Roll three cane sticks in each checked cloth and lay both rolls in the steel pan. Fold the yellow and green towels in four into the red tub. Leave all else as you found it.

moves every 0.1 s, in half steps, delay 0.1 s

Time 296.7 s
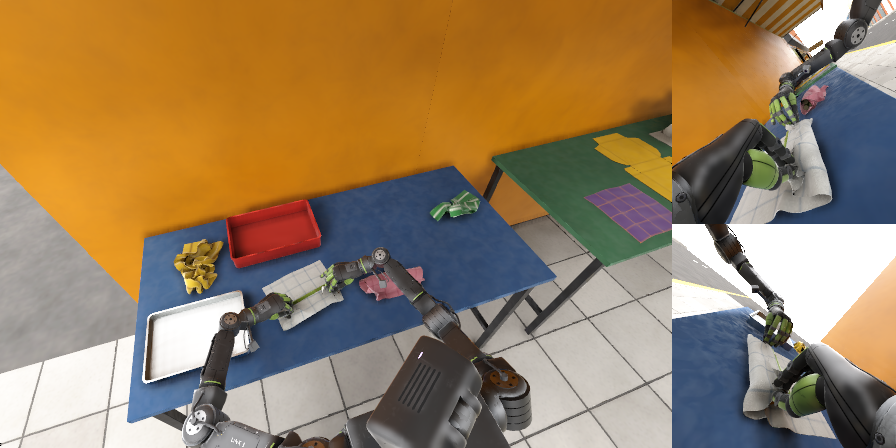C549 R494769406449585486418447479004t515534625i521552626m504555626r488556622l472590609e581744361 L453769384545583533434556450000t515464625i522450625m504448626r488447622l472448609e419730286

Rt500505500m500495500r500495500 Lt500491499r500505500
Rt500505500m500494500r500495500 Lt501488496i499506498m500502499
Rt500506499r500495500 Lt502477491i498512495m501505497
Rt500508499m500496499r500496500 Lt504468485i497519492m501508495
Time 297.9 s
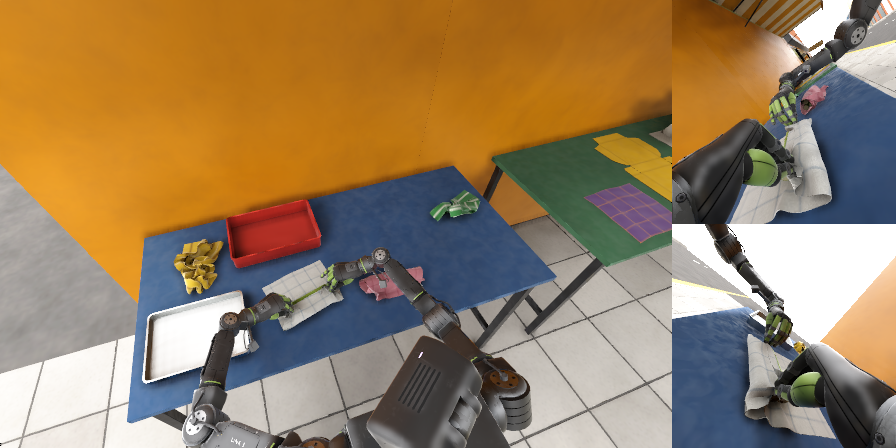C549 R494769407449585486418447479000t514546624i521552626m502546625r488547622l472589609e581744361 L453769384545583533434556450000t514460625i521449626m504451625r488453622l473451609e419730286

Rl500497501
hold
Rl501500500
Rl500501500
hold
Rl500501500
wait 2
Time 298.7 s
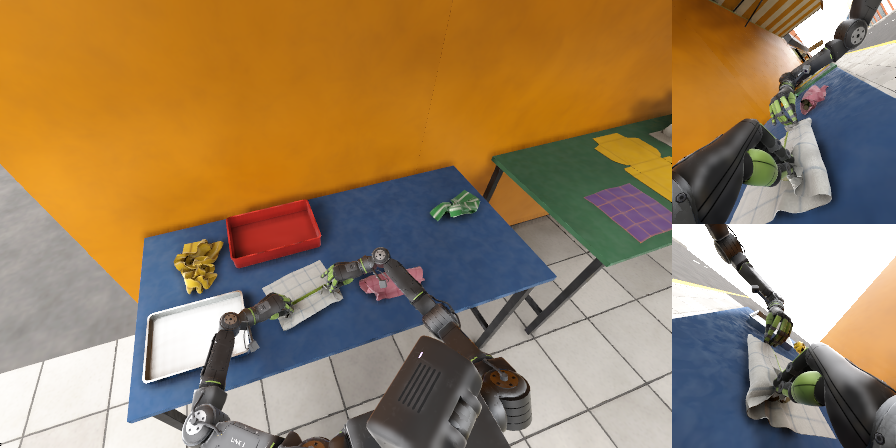C549 R494769407449585486418447479000t515547624i522551626m502546625r488547622l472588610e581744361 L453769384545583533434556450000t514460625i521449626m504451625r488453622l473451609e419730286

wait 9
R501494498 L502494501
R500490500 L500492500
R500488500 L499488502
R499486502i497480491 L499486504502502501500
R499486504 L500486506
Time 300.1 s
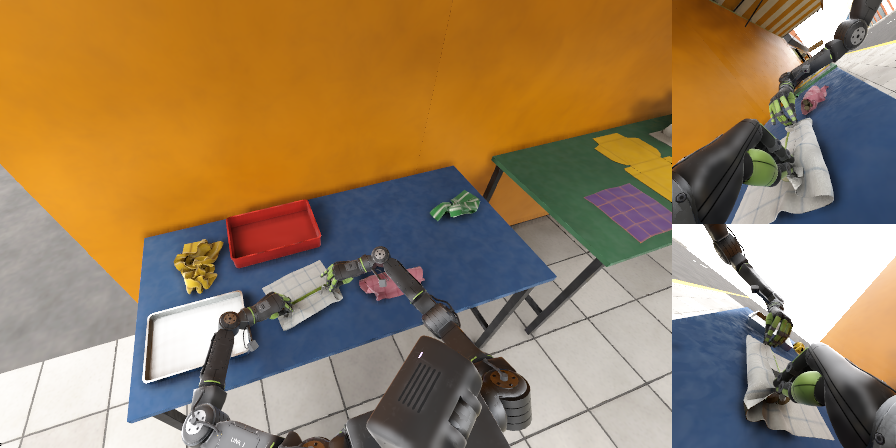C549 R494767407449585486418447479000t515547624i522551626m502546625r488547622l472588610e580743362 L452767385545583533434556450000t514460625i521449626m504451625r488453622l473451609e419729287

R498486506500502500500 L498486506499500502500
R496488505501506498500 L497488507499500504500
R495490507501508496500 L496490509499502504500
R495494507501506496500 L496492509497502503500
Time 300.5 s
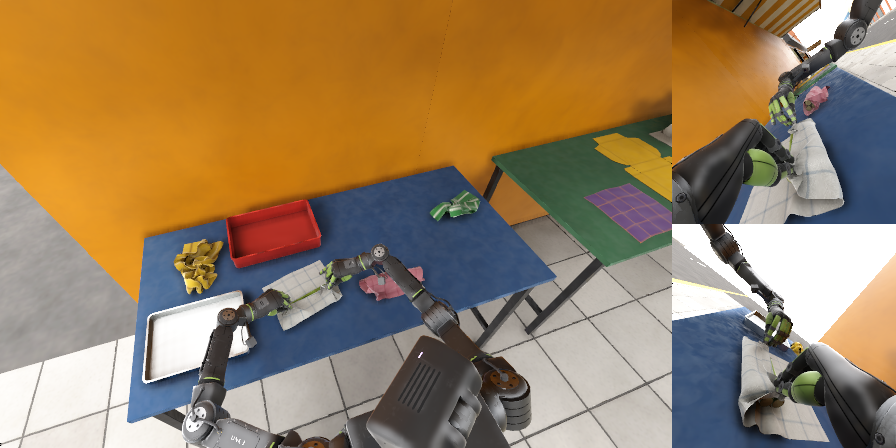C549 R493765408449585487417447480000t515547624i522552626m502546625r488547622l472588610e580742362 L452765386544584533433555451000t514460625i521449626m504451625r488453622l473451609e419728288

R495494509501506498500 L496494511496500505500
R495494509501508498500 L496494511
R495494509501506498500 L496494511499500504500
R495494507501504498500 L497494507499502504500
